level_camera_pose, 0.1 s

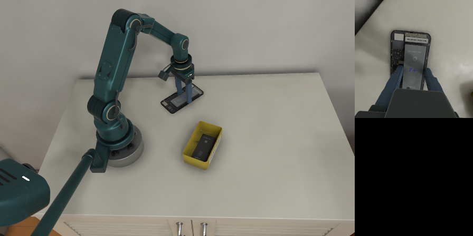R -33 711 692, 0 100 0, 62 0 -78, 44. Camera 732, -6 77 64, 100 8 0
R492678423500600500562500422044

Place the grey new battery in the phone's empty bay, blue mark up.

R492678423500600500562500422038
